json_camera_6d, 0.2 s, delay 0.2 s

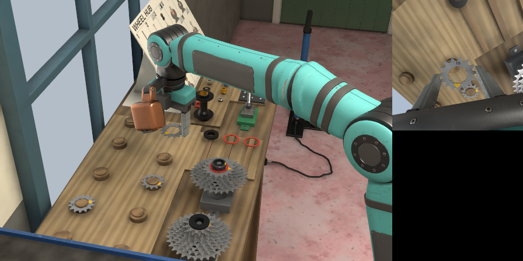R -58 -9 1400, 1 82 57, 84 31 -45, 63. Base. Camera 896, 0 -82 -57
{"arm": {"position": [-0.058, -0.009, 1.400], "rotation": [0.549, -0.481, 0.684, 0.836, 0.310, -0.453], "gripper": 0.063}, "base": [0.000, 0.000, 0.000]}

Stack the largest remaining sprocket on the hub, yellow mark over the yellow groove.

{"arm": {"position": [-0.036, 0.000, 1.370], "rotation": [0.991, -0.079, 0.108, 0.133, 0.567, -0.813], "gripper": 0.052}, "base": [0.000, 0.000, 0.000]}
